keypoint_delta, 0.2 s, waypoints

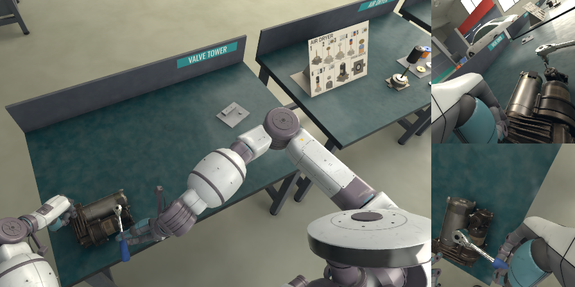R -250 988 315, -92 29 -25, 23 95 23, 11, tips 26 43 152, 33 75 154, 10 74 153. L -462 1038 410, 6 98 19, -34 20 -92, 0, tips 30 -55 100, 25 -63 154, 8 -54 93. Base. Camera 1134, 4 81 58, 100 -5 0

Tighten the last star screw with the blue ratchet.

R500497510503512503499491497t498540481i497477490m498483492 L499520503498502495498503495t500500500i499494501m500500500 B500500500
